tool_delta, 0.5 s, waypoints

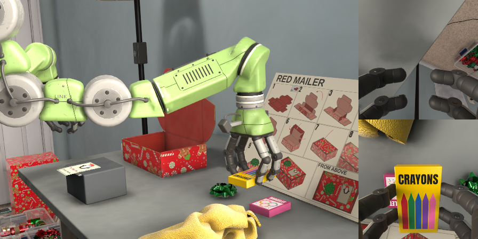R 146 331 1040, 2 100 0, -66 1 75, 48, tips 18 -32 146, 18 33 146, -18 32 146, -18 -32 146. L -360 309 1508, 19 93 31, -85 0 52, 27, tips 18 21 130, 18 -22 130, -18 -21 131, -18 21 131. Base. Camera 1169, -1 19 98, 100 5 0

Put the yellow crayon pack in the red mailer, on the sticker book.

R472686472499501507485t500517495i500476493m500477493r500523493 L500500500500500500501i500499500m500500499r500500499 B500500500
